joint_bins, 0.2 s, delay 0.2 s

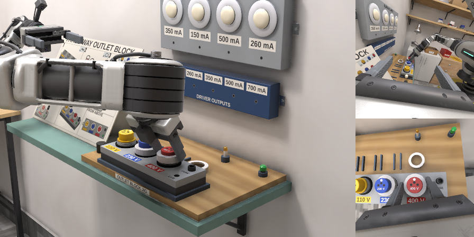R joints 96 66 -109 131 -125 61 63, 428 -212 90, 50 12 -85, 23 -97 0, 56. L joints 21 41 11 109 -53 85 -46, 386 207 293, 8 -99 -7, -100 -8 1, 110. Torso joints 367. Camera -226 -1053 506, 60 74 -30, 78 -63 0

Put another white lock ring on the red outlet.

121 103 135 119 133 168 192 105 127 128 128 128 128 128 127 255 129
